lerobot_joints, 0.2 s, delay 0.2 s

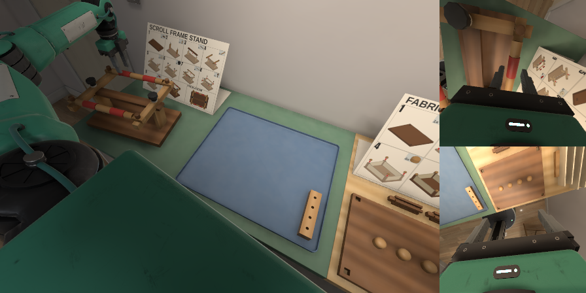R joints 117 65 -93 118 -70 103 -125, 462 -318 388, 0 0 -100, 0 -100 0, 110. L joints 73 82 -73 59 -93 88 -97, 481 815 195, 1 2 -100, 96 29 1, 37. Torso joints 666. Base. Head 37 53. Camera 114 46 649, 48 36 -80, 60 -80 0
{"right_j1.pos": 116.6, "right_j2.pos": 65.0, "right_j3.pos": -93.4, "right_j4.pos": 118.3, "right_j5.pos": -70.1, "right_j6.pos": 102.7, "right_j7.pos": -124.8, "right_grip.pos": 100, "left_j1.pos": 73.3, "left_j2.pos": 81.9, "left_j3.pos": -72.8, "left_j4.pos": 58.7, "left_j5.pos": -93.3, "left_j6.pos": 88.2, "left_j7.pos": -96.7, "left_grip.pos": 34, "t1.pos": 666.4, "forward.pos": 0.0, "left.pos": 0.0, "turn_left.pos": 0.0, "pan.pos": 36.6, "tilt.pos": 52.8}

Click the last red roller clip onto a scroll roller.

{"right_j1.pos": 116.6, "right_j2.pos": 65.0, "right_j3.pos": -93.4, "right_j4.pos": 118.4, "right_j5.pos": -70.0, "right_j6.pos": 102.7, "right_j7.pos": -124.8, "right_grip.pos": 100, "left_j1.pos": 75.7, "left_j2.pos": 85.9, "left_j3.pos": -70.3, "left_j4.pos": 57.2, "left_j5.pos": -94.5, "left_j6.pos": 92.9, "left_j7.pos": -102.0, "left_grip.pos": 38, "t1.pos": 666.4, "forward.pos": 0.0, "left.pos": 0.0, "turn_left.pos": 0.0, "pan.pos": 36.5, "tilt.pos": 52.8}
